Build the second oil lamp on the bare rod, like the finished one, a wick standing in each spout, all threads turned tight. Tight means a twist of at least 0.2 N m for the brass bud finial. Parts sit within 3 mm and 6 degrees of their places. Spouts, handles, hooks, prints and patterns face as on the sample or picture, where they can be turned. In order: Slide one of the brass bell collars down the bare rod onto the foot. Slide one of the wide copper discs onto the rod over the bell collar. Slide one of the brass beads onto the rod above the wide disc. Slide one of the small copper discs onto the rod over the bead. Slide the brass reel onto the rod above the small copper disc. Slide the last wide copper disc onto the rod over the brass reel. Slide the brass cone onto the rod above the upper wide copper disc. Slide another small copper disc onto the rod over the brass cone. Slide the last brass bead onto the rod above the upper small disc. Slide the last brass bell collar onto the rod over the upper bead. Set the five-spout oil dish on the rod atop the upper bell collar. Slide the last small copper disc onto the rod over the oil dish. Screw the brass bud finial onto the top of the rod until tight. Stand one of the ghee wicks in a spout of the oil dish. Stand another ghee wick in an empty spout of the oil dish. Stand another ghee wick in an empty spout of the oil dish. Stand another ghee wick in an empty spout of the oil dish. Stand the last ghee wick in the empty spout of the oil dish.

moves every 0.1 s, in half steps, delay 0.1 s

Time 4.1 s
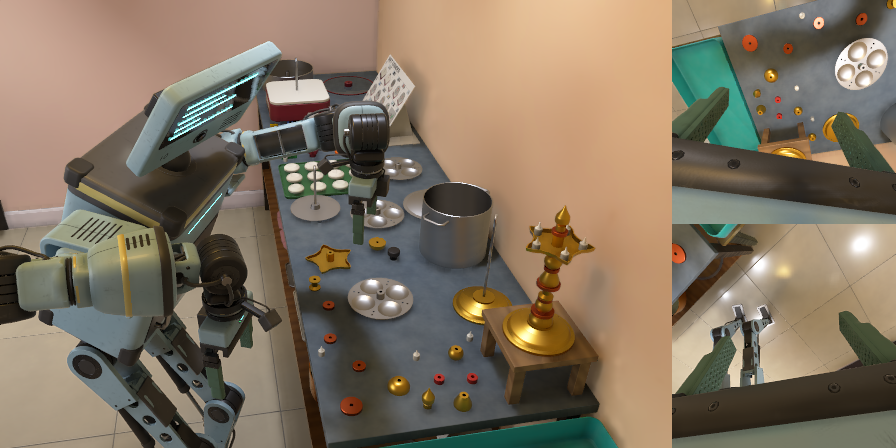C531 R455693449499600500468500405110e380634433 L518680536499600500532500595110e508655606

B520503439
B518503445
L499498502500500500500 B515502452
B513501460
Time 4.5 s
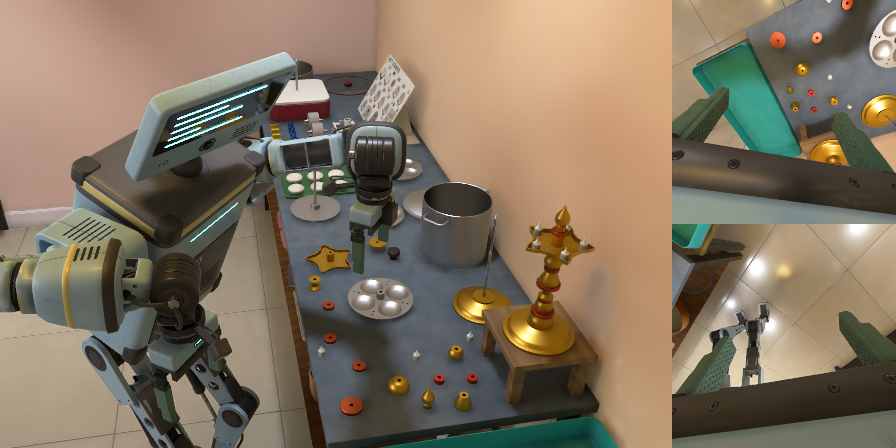C531 R444693440499600500454500411110e368634435 L519680516499600500546500589110e519655589

L498500499 B510501469
B507501478
B504501487
hold
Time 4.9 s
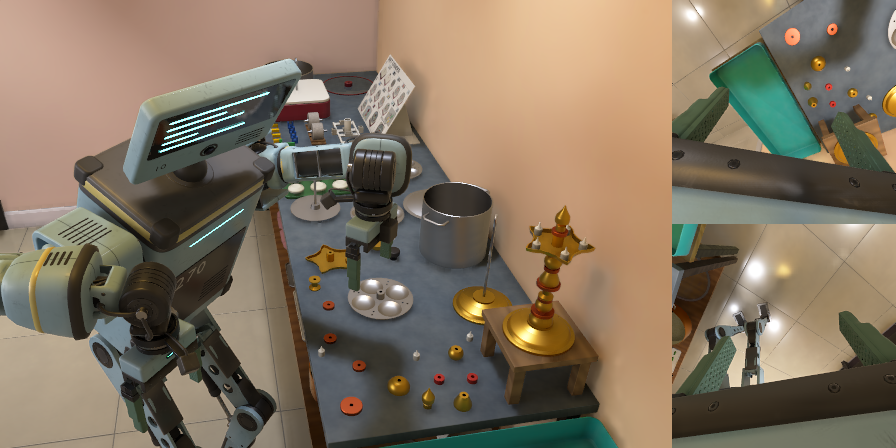C531 R436693435499600501446500416110e360634438 L518680504499600501554500584110e525655575

hold
hold
hold
hold
L503514503498492504461e507500514
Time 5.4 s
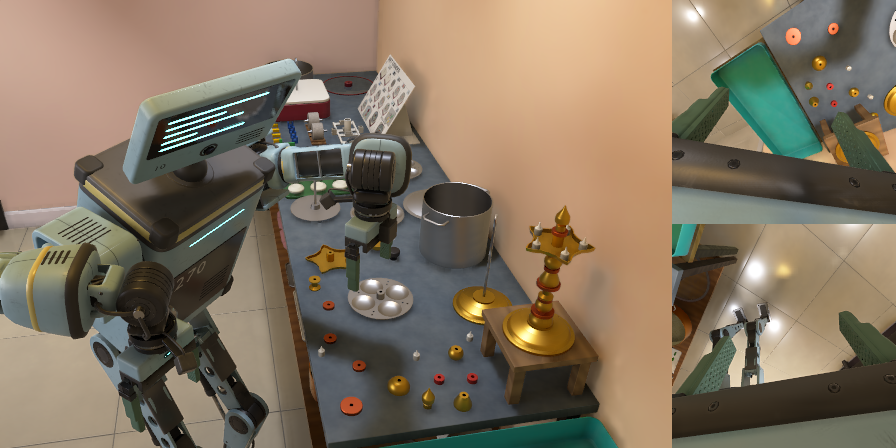C531 R436693435499600500446500416110e359634438 L518680504499600500554500584110e526655575

L505532509496482509500e515504531
L510550517492470514500e524508550
L513566521490460517500e529522559
L514576524489454519500
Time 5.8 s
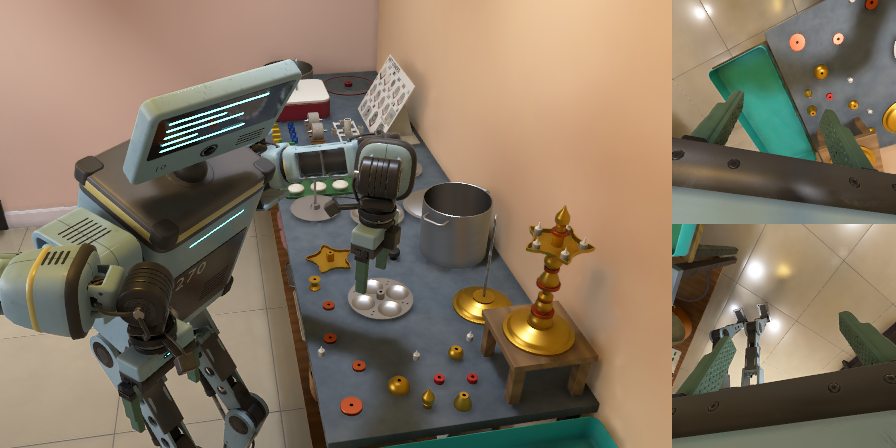C531 R436693435499600500446500416110e359634438 L519687506494600497542506590074e529656581

L514580522488452521500
L514582522488452521500
L514582522488452521500
L515580524488452523500
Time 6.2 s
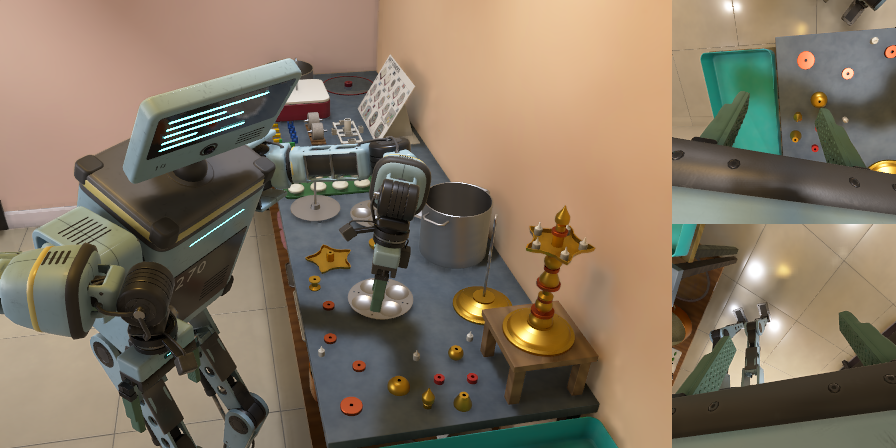C531 R436693435499600500446500416110e359634438 L522706511480596482501518598071e536671599

L516580523488452523500
L516580523490452522500
L518580523490452522500
L519580522488452521500
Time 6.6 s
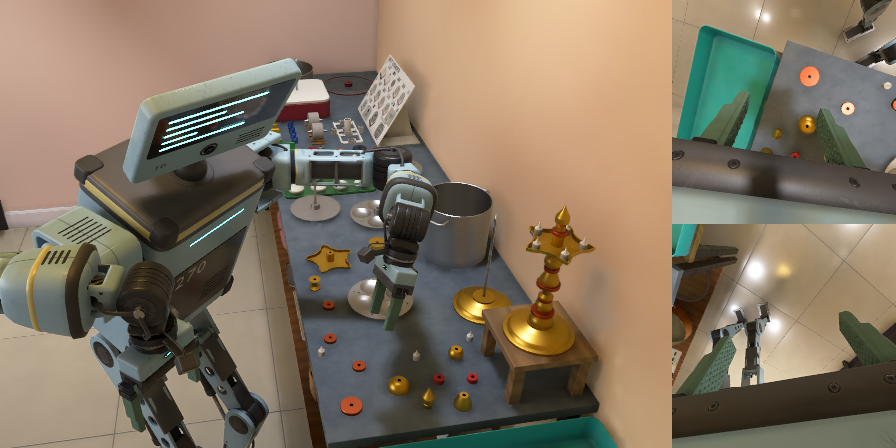C531 R436693435499600500446500416110e359634438 L526724516474590466461523589071e537684614

L519580522488452521500
L520578524488454521500
L520578524489454519500
L521580522489452519500
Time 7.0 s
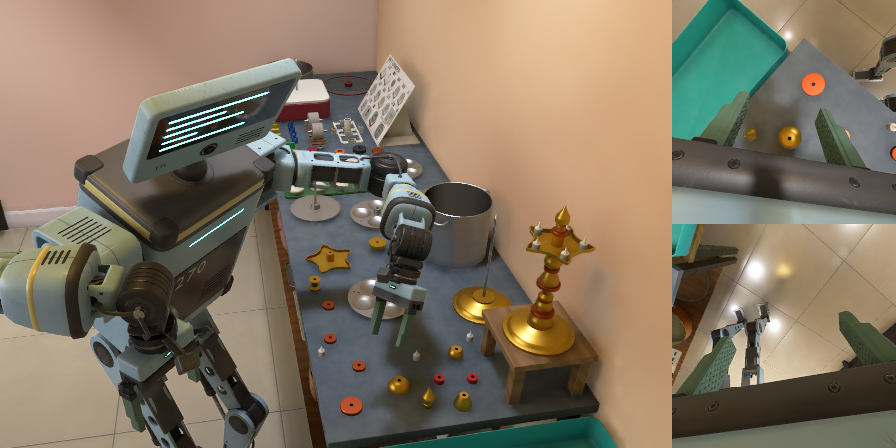C531 R436693435500600500446500416110e359634438 L530742521476582449429520567071e534695627

L521580522488452521500
L520580524488452521500
L522578525488452521500
L521572522489456519500
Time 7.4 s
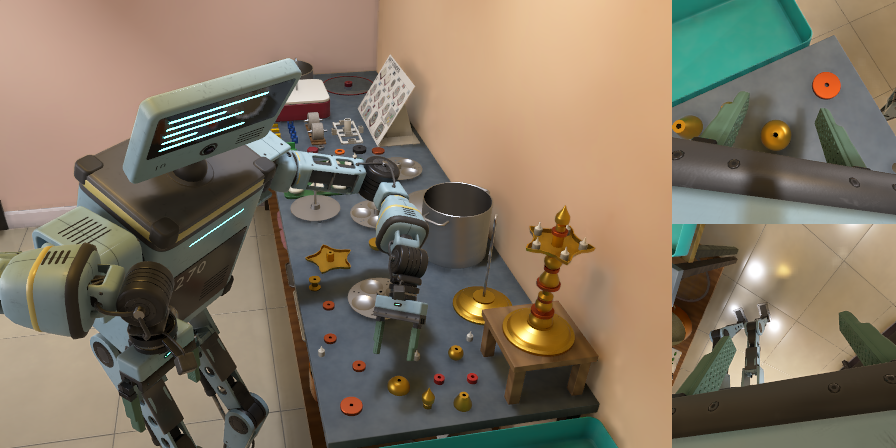C531 R436693435499600500446500416110e359634438 L535760526484574435407511535071e528704637

L519566522491460516500
L513550515492470512500e489514515
L509532510494480508500
L506514505498490504500
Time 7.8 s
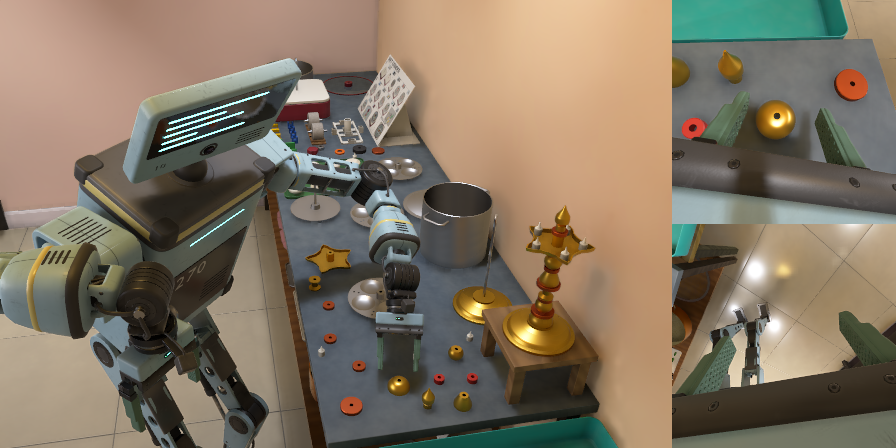C531 R436693435499600500446500416110e359634438 L539772530495568427400501508071e525708641

L501504503
hold
L500500500
L501502498
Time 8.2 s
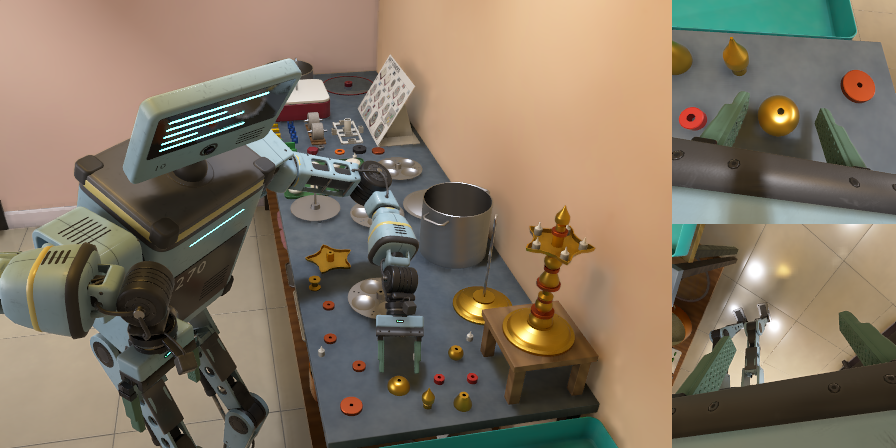C531 R436693435499600500446500416110e359634438 L539773531496568427400500505071e525708641

L500514491
L498530484
L498538486
L499538493
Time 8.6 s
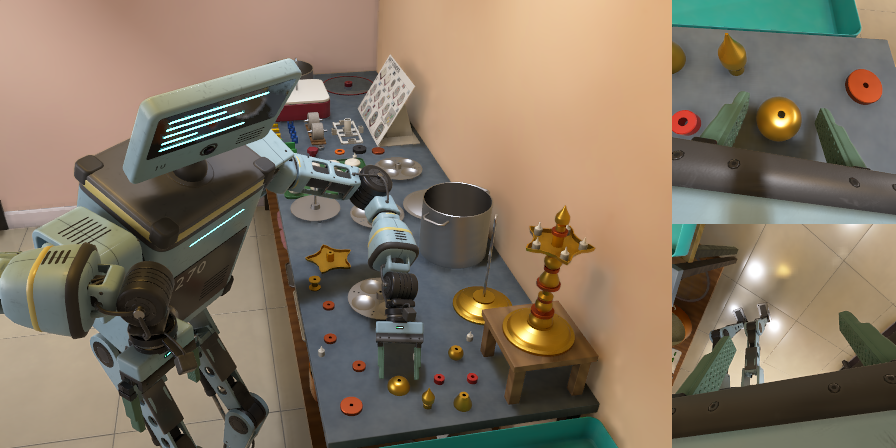C531 R436693435499600500446500416110e359634438 L539778528496568427400500505071e525710639

L499530497
L500520500
L500512500
hold
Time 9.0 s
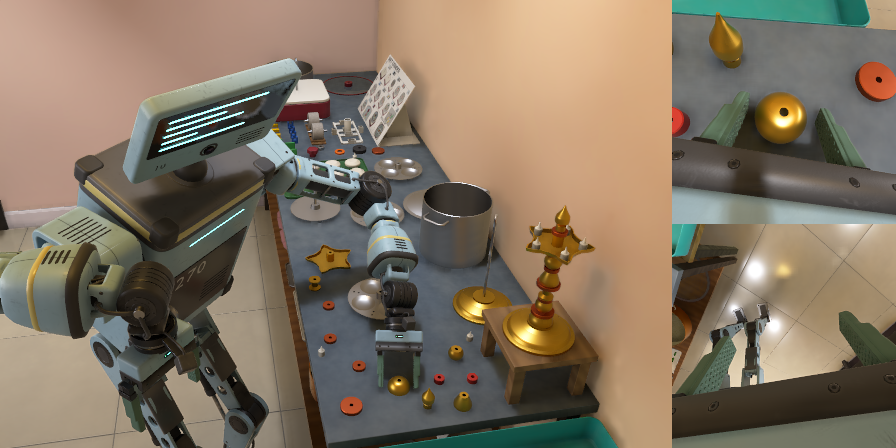C531 R436693435500600500446500416110e359634438 L539783528496568427400500505071e525713636

L500510500503500499460
L500510500503500499460
L506510501501498498460
L509510500501498498460
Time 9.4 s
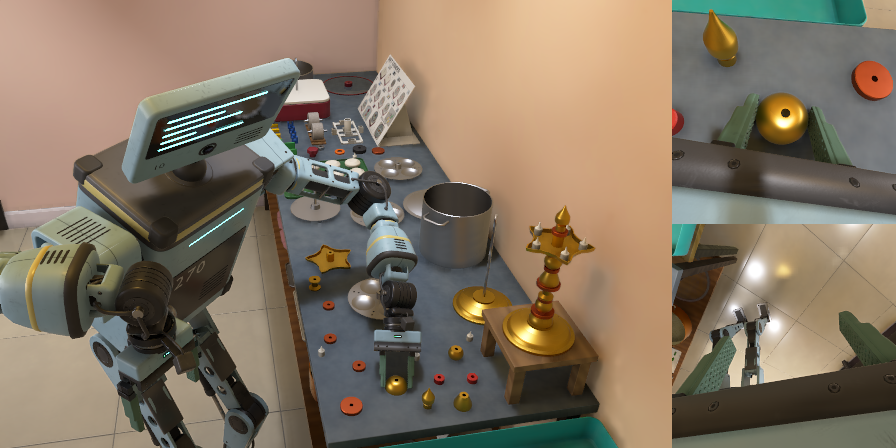C531 R435693435500600500446500416110e359634438 L538783528495568427400499506052e525714636

L506510501502500496490
L504510500502500496490
L504496500501500498490
L506474501
L515446506501496498500
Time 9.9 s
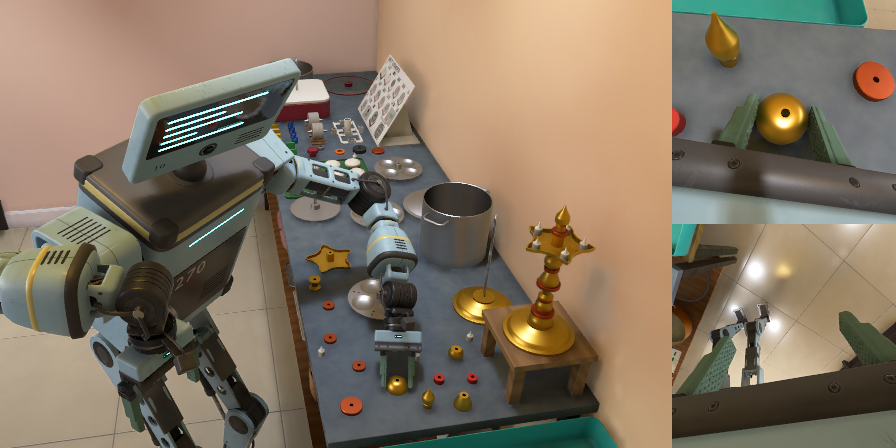C531 R436693435499600500446500416110e359634438 L538783528495568427400499506052e525714636

L526430520498490499500
L544430539498482499500
L562442554500476500500
L574448561500472500500e490460546
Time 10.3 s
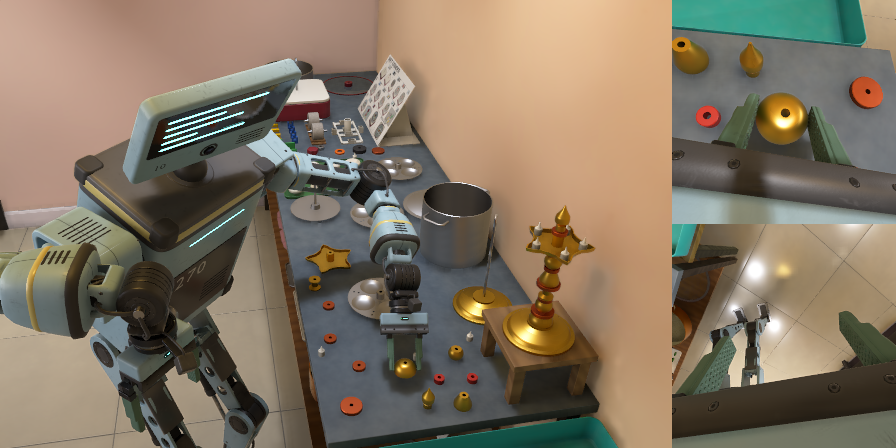C531 R436693435499600500446500416110e359634438 L546768534503568427400500495052e524705646

L576454565500470500500e489460543
L576452565498470499500
L576452565498470499500
L576450566500468500500
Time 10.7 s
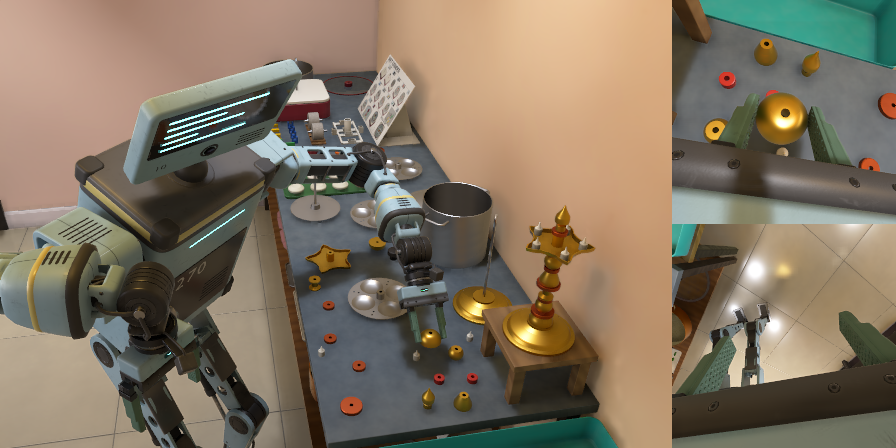C531 R436693435499600500446500416110e359634438 L563758548520568430404500473052e521697655

L570450568500468500500
L566448573500466500500
L561446575500464500500
L554444576500464500500
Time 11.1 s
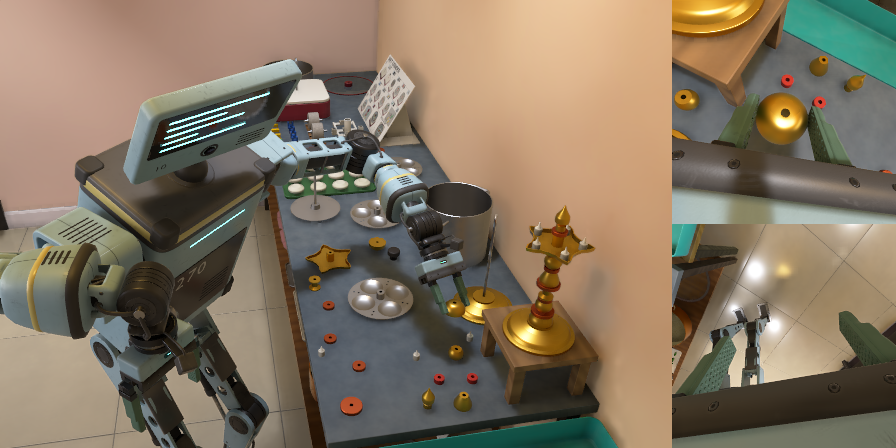C531 R436693435499600500446500416110e359634438 L578747564537569437414500449052e517691663

L547442578500464500500
L538442578501464498500
L530442579501464498500
L522442578498464499500
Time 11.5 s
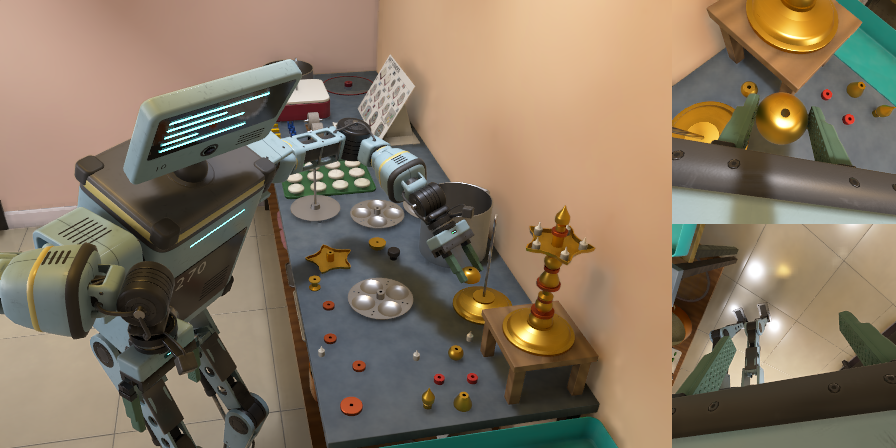C531 R436693435499600500446500416110e359634438 L587736579551569448429500430052e513687668

L516442577498462499500
L512444576500462500500
L512444576500464500500
L510452566500468500500
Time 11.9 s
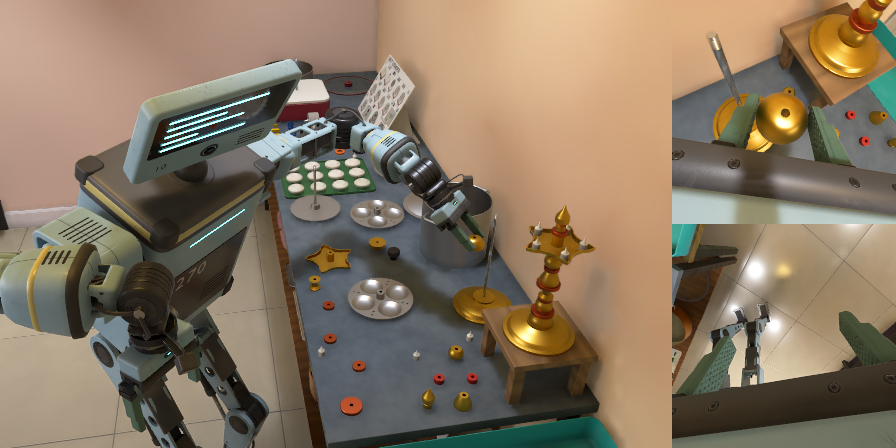C531 R436693435499600500446500416110e359634438 L592724596564568465452500413052e506681674

L509462550500476500500
L504476530500486500500
L501488513
hold
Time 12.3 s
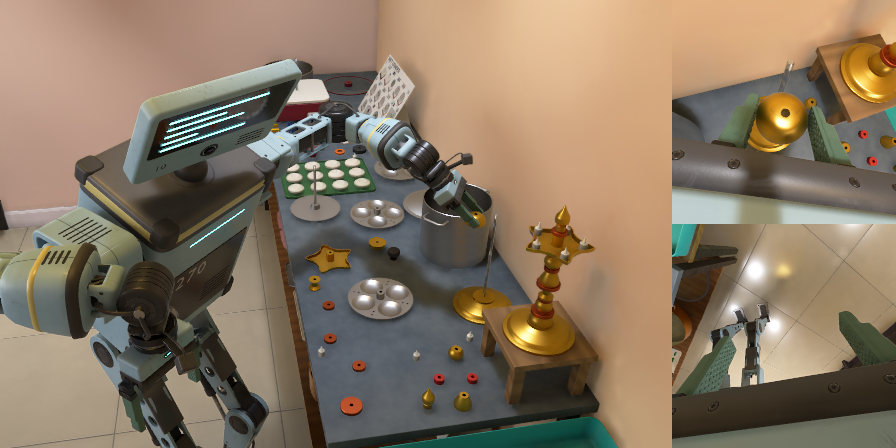C531 R436693435499600500446500416110e359634438 L593716608569569477469500405052e503678677

hold
hold
L503484497499500497500
L509468495
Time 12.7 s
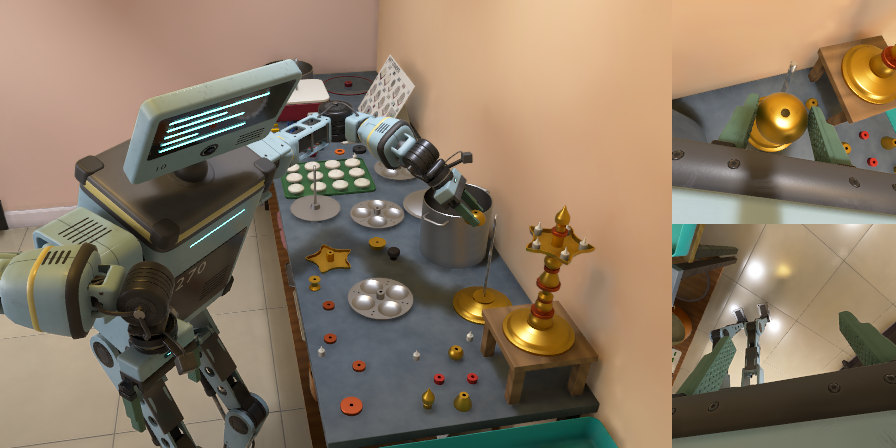C531 R436693435499600500446500416110e359634438 L593715608569568477469500405052e503678677

L517458492500500496500
L526458492498500495500
L536472488498500495500
L541490486500500496500
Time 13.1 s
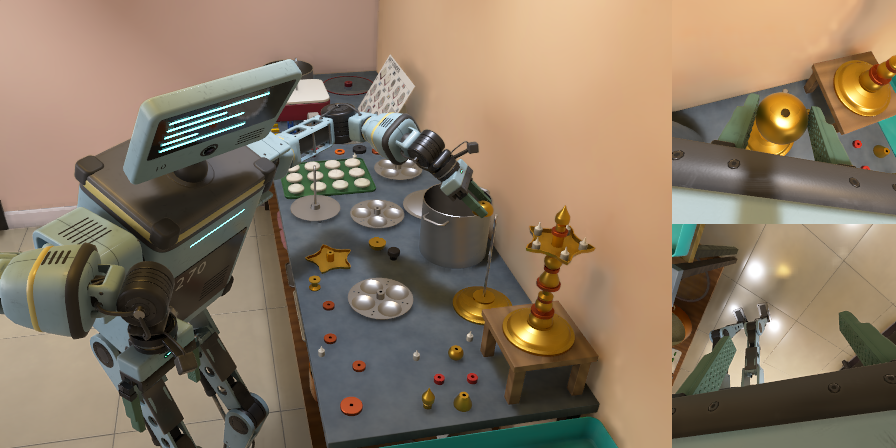C531 R436693435499600500446500416110e359634438 L599707606572566476469500405052e507680674

L537498486
L528500491499500497500
L514502498
L503506499
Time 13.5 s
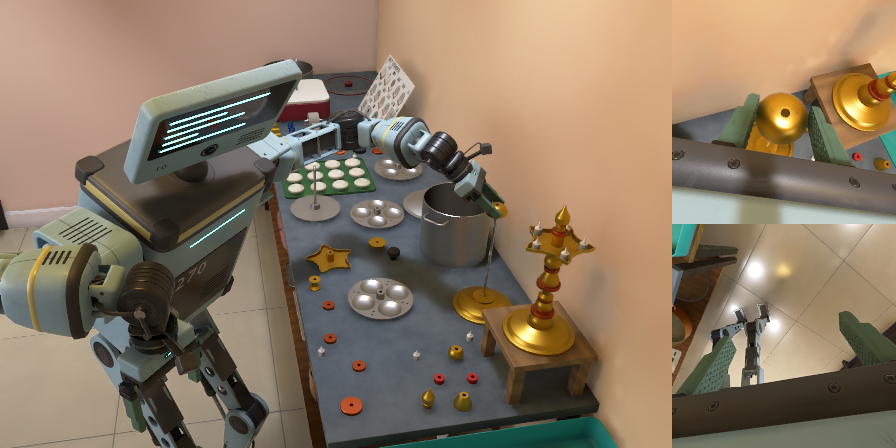C531 R436693435499600500446500416110e359634438 L606707603572565476469500405052e511682670

L497508501
L497510501
L497510501
L498512499
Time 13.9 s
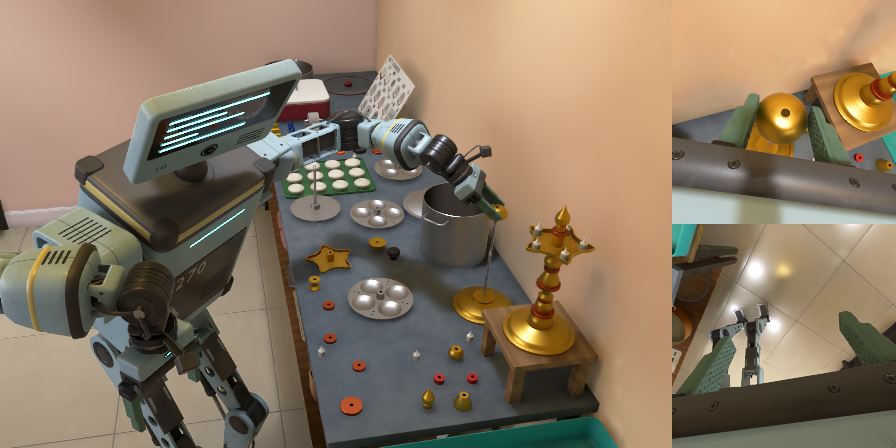C531 R436693435499600500446500416110e359634438 L605710604572565476469500405052e511682670

L498510499
L497510501
L497512503
L497512501
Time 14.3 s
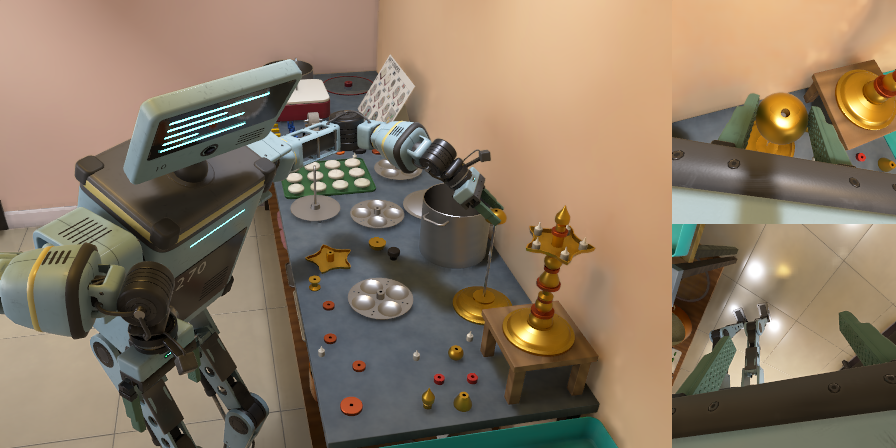C531 R436693435499600500446500416110e359634438 L605712604573564476469500405052e510682671

hold
hold
hold
L498512499502500505500e506496496
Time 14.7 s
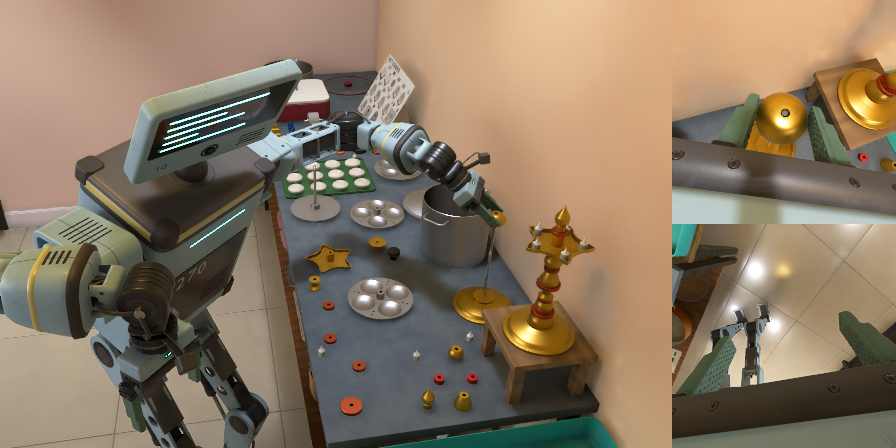C531 R436693435499600500446500416110e359634438 L605713604573564476469500405052e510683671

L501524498502500510500
L501528498501500507500
L500534500
L500550500
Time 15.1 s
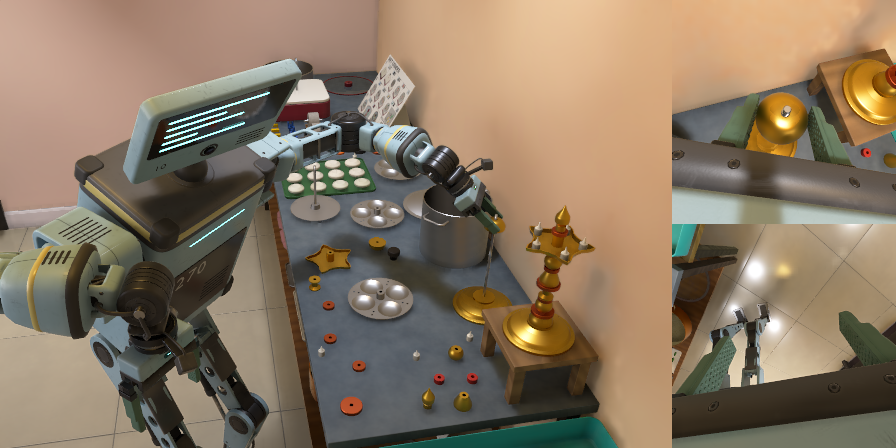C531 R436693435499600500446500416110e359634438 L606719604569568477469500405052e511683669

L500566500
L500578500
L500588500
L498592499
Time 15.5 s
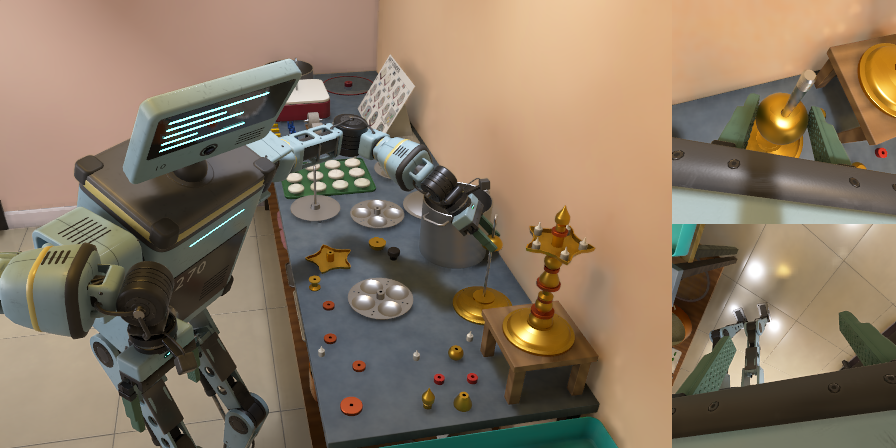C531 R436693435499600500446500416110e359634438 L606737604569568477469500405052e512687668

L500590500
L497590501502500501500
L497590501
L498584499e513526480
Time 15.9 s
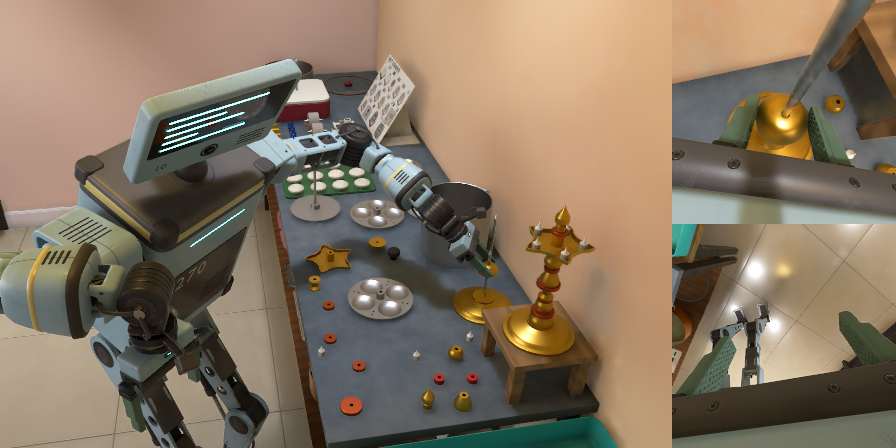C531 R436693435499600500446500416110e359634438 L606755604569569477469500405051e514691666

L497578501
L498560499
L497546501
L498528499
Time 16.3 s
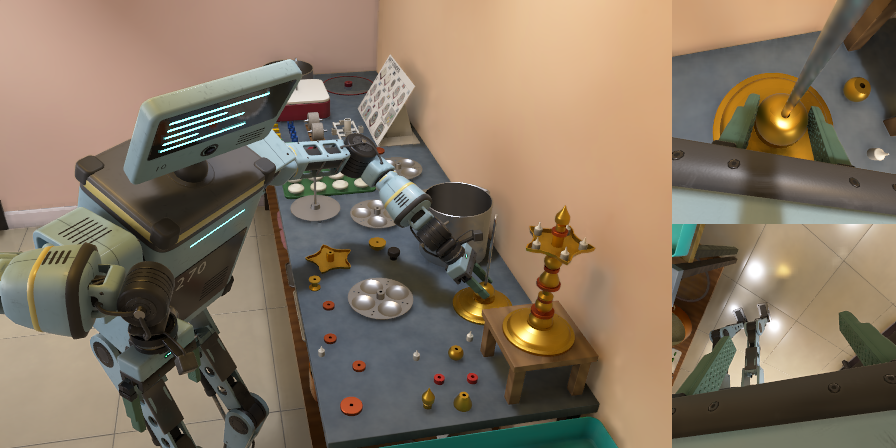C531 R436693435499600500446500416110e359634438 L606772604569568478469500405051e516699661

L498516499
L498508499
hold
hold
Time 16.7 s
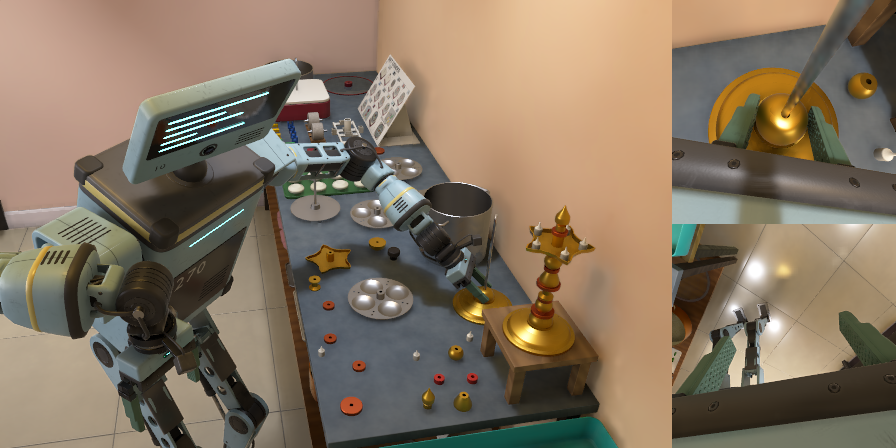C531 R436693435499600500446500416110e359634438 L606774604570568477469499405051e516700661

L500500500500500500500
hold
hold
hold
L500498500
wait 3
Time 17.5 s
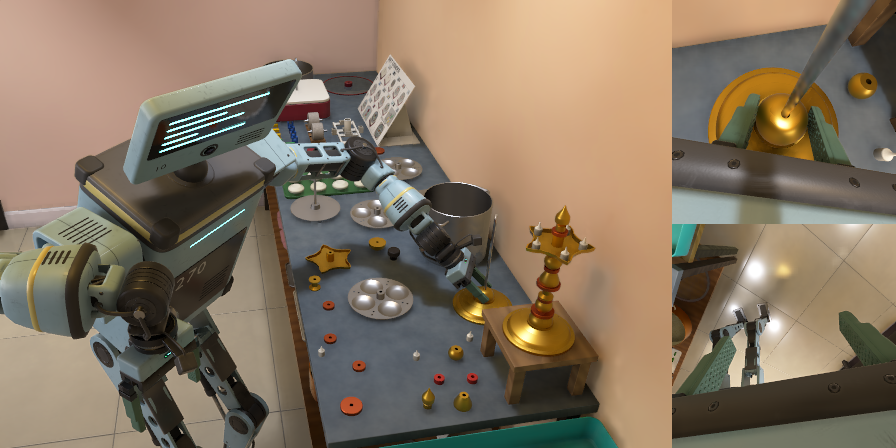C531 R436693435499600500446500416110e359634438 L606774604570568477469499405051e516700661

L500498500500500500517
L500500500
hold
hold
hold
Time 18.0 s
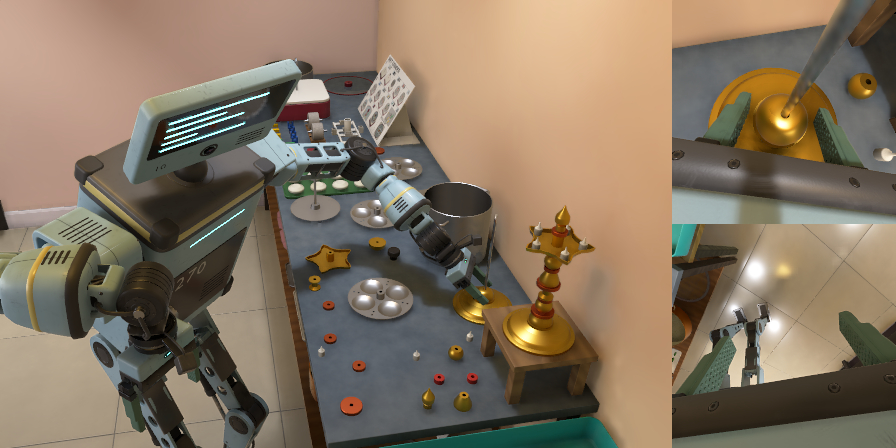C531 R436693435499600500446500416110e359634438 L606774604570568477469499405068e516700661

L489494504
L472482509502500501500
L457466509502502501500
L444452503500506500500
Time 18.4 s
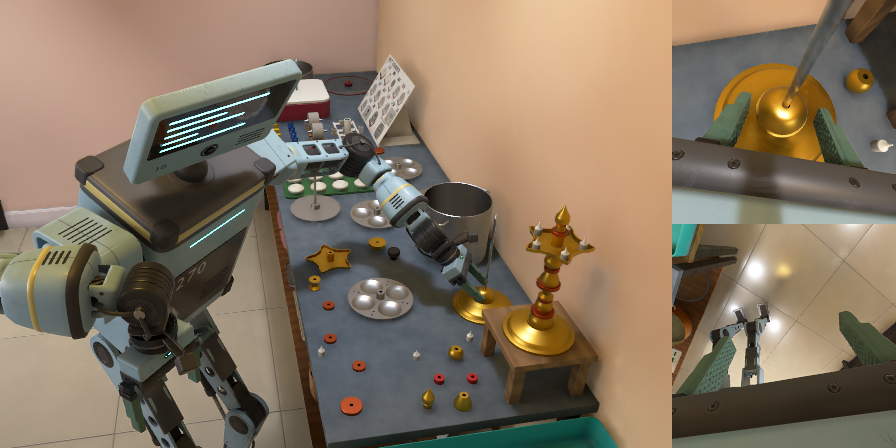C531 R436693435499600500446500416110e359634438 L602771605569568477469500405068e515698663

L443456477500518500500
L447470437500532500500
L451480408500540500500
L453486398500544500500
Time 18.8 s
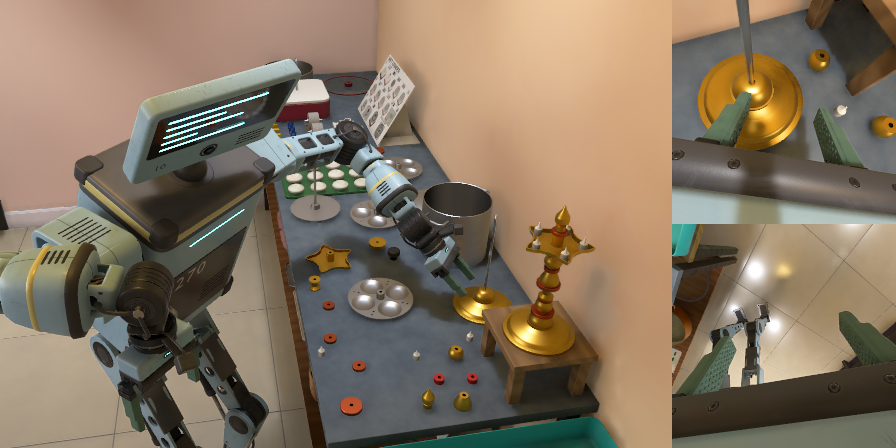C531 R436693435499600500446500416110e359634438 L589762596565568466453500412068e510691669

L452490396500544500500
L449492398500544500500
L441494402499544502500e522506475
L437498406499542502500e523506473
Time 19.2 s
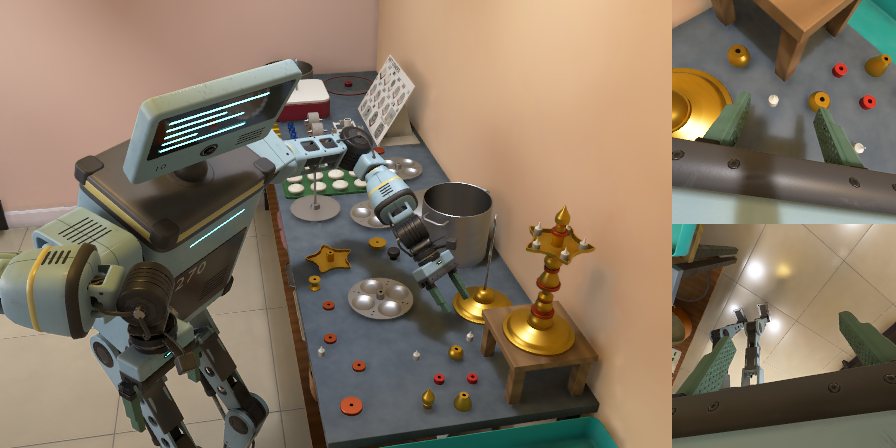C531 R436693435499600500446500416110e359634438 L576760571547568444424500435068e515694664

L431502410500540500500e521512472
L424508414500538500500e519516471
L422510419500536500500e521516468
L420514425500534500500e520518465
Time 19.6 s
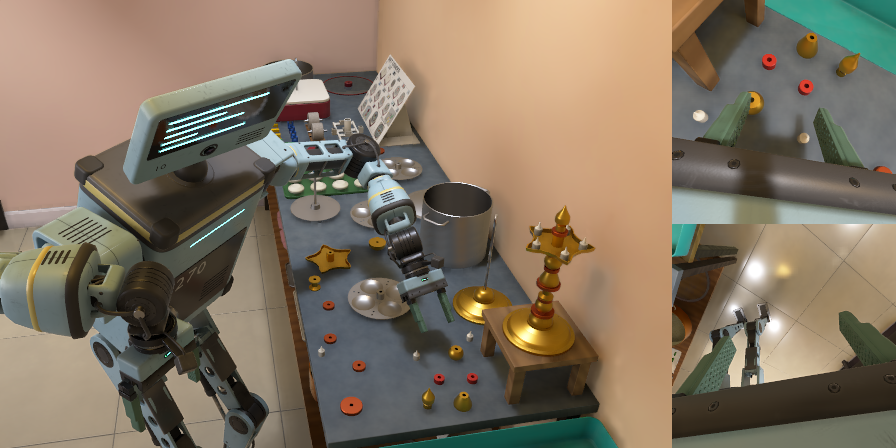C531 R436693435499600500446500416110e359634438 L560761552529568433408500460068e520697657

L415516430500532500500e518520464
L414518433500530500500e517522462
L413520435500528500500e518524460
L411522434499528502500e518528453
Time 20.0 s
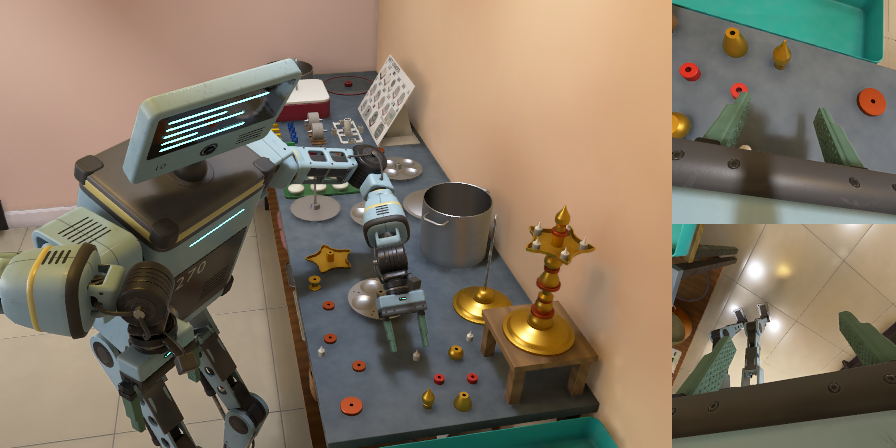C531 R436693435499600500446500416110e359634438 L544765539515568428402500480068e523701651

L411520434500530500500
L412520437500530500500
L414518438500528500500
L418520439502526501500
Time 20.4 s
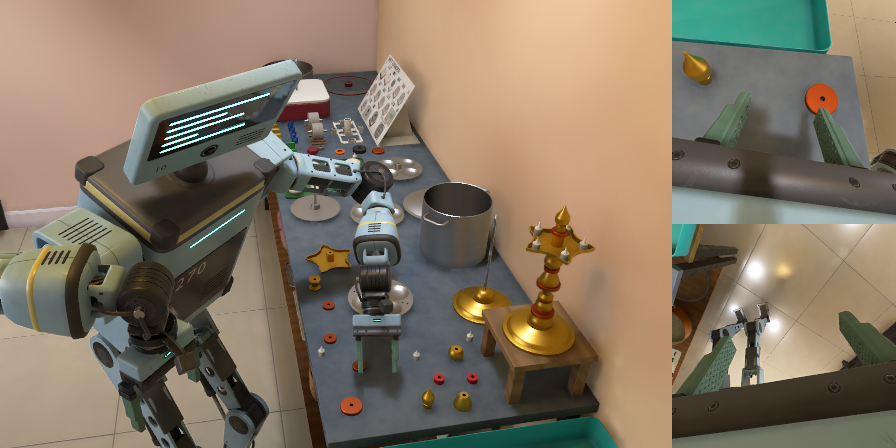C531 R436693435499600500446500416110e359635438 L521769523497568427400500505068e527709637

L430516451502522501500e510516443
L450512465500518500500
L472506479498510499500
hold
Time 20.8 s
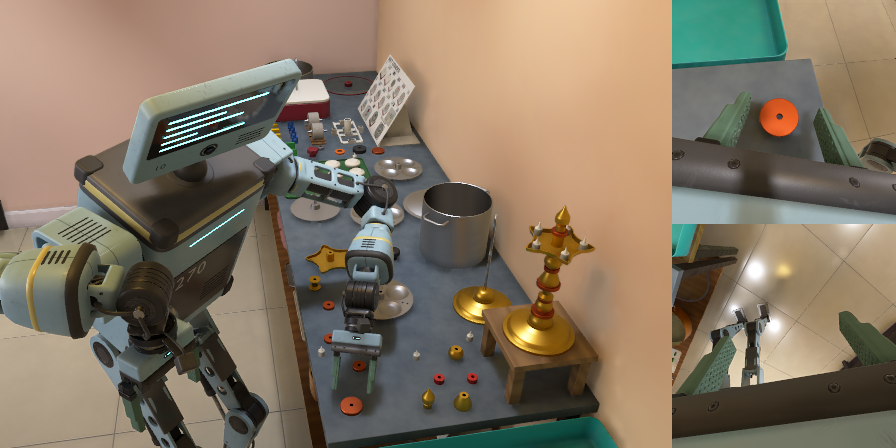C531 R436693435499600500446500416110e359634438 L510772515487569428402500518068e528712628

hold
hold
L500502500
L502518496
L503534493
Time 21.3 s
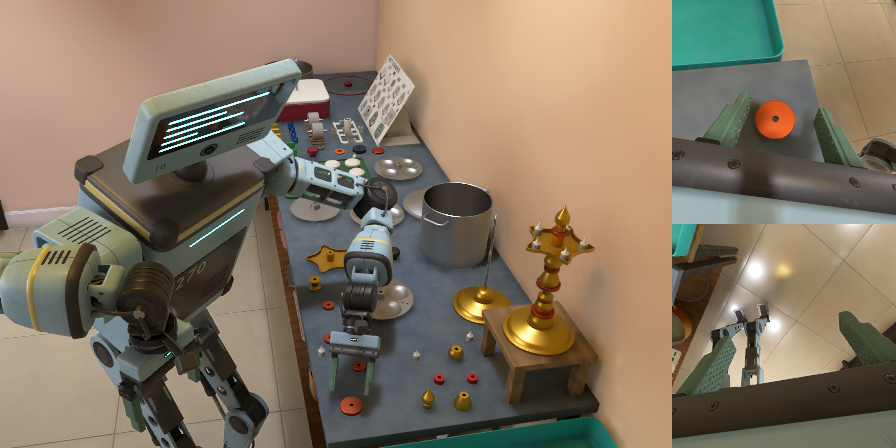C531 R436693435499600500446500416110e359634438 L510772514487568428402500518068e528713627

L503540493
L502538495
L501532498
L500522500
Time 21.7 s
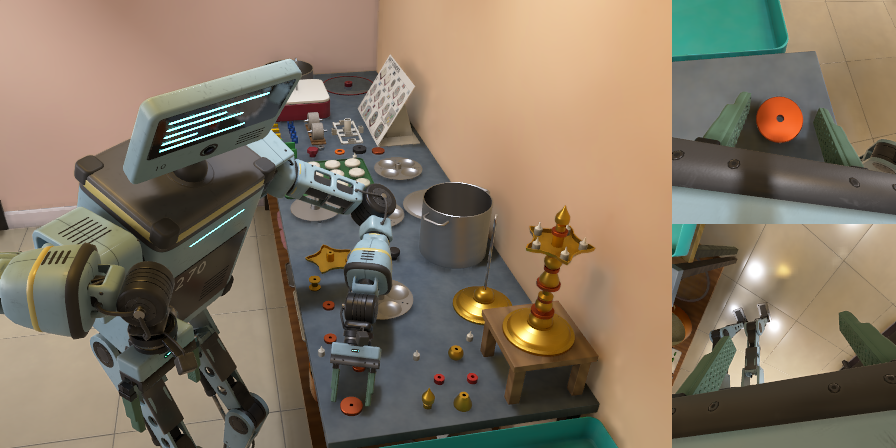C531 R436693435499600500446500416110e359634438 L510780513487568428402500518068e527717624

L499510502
L499508502502500501500
hold
hold
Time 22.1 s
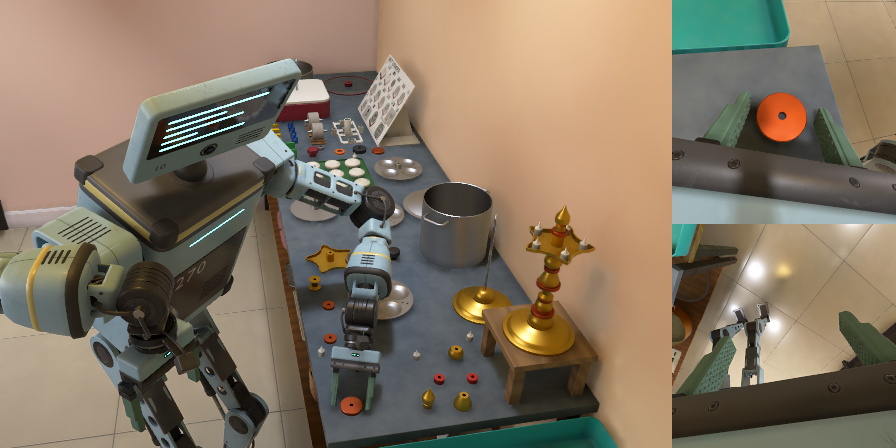C531 R436693435499600500446500416110e359634438 L510783513486568428402499518068e527717624

L499506502501500498460
L499506502501500498460
L506506501501500498460
L511506500501500498490
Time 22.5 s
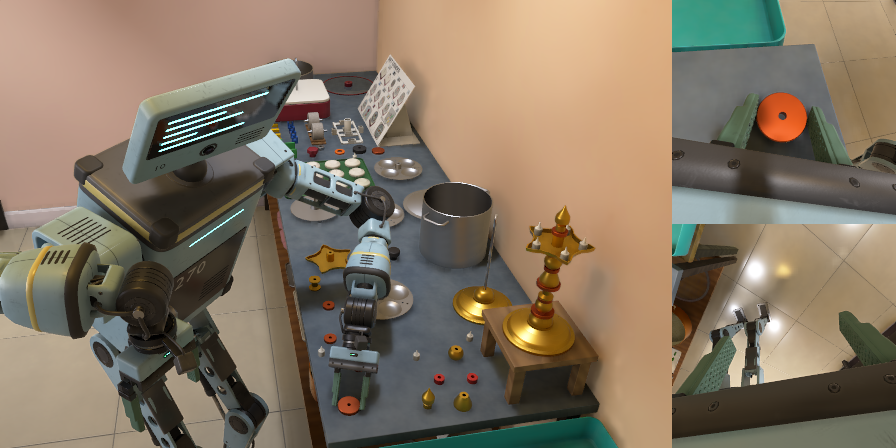C531 R435693435499600500446500416110e359634438 L509783513486568428402499518052e526718624

L509494500502500496490
L506472501502498496490
L512444503501496498500e512470512
L528428515500494500500
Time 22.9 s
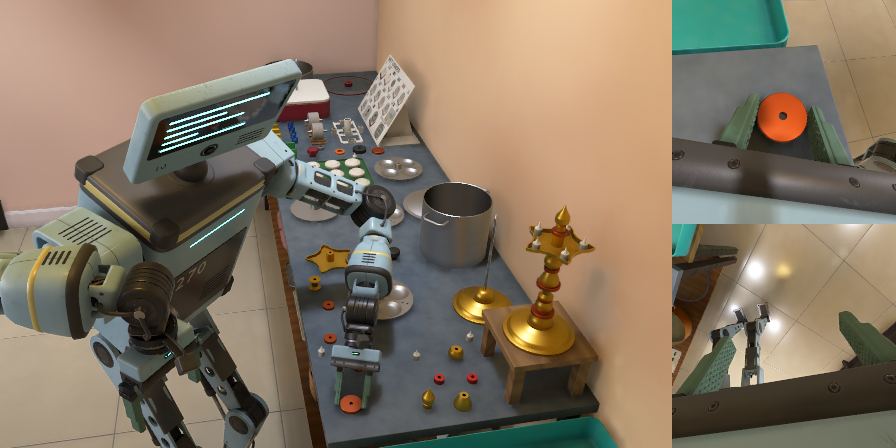C531 R436693435499600500446500416110e359634438 L511779513487568428402500518051e528714625

L552430525500490500500
L571440536500484500500
L581446540499482502500
L583448544499480502500
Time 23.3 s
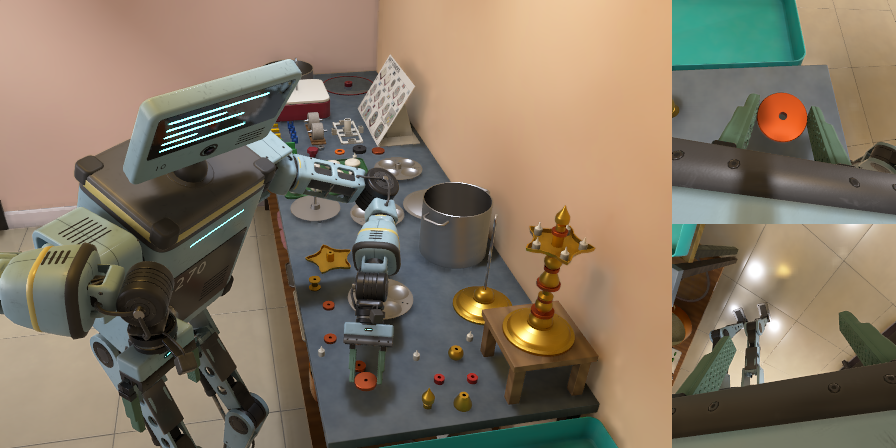C531 R436693435499600500446500416110e359634438 L521766518493569428401500510051e529707632

L582448547500478500500e494458548
L579448553500476500500e490458552
L576450560500474500500e483466554
L572452565500472500500e478470554
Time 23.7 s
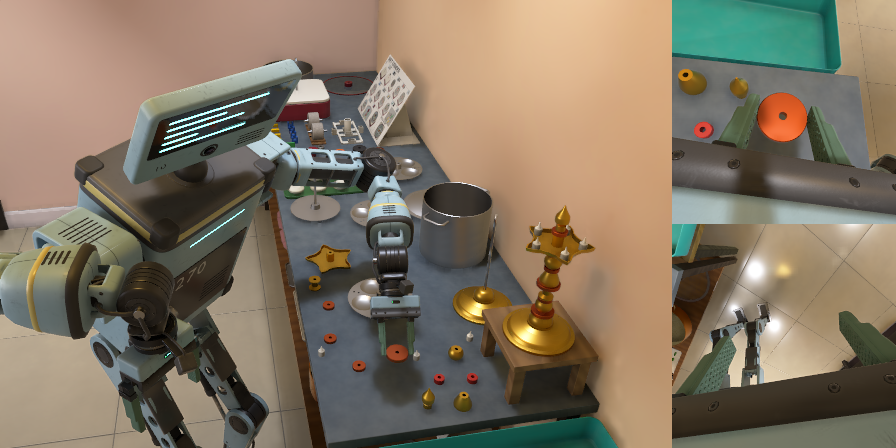C531 R436693435499600500446500416110e359634438 L541753530506568427400499491051e527696646

L568452569498468499500e475468557
L563454574501466498500
L560454577500466500500
L559454579500466500500
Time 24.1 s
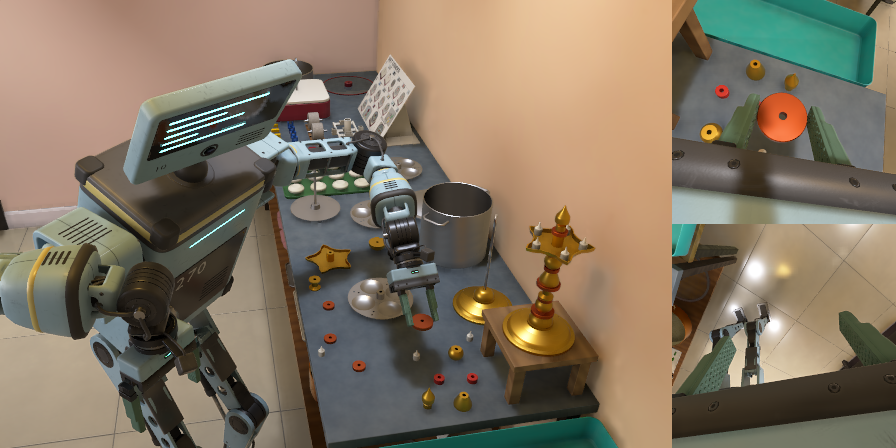C531 R436693435499600500446500416110e359634438 L556743546524569431406500467051e521689658

L556456582500464500500
L553456583500462500500
L550456584500462500500
L550456584501464498500
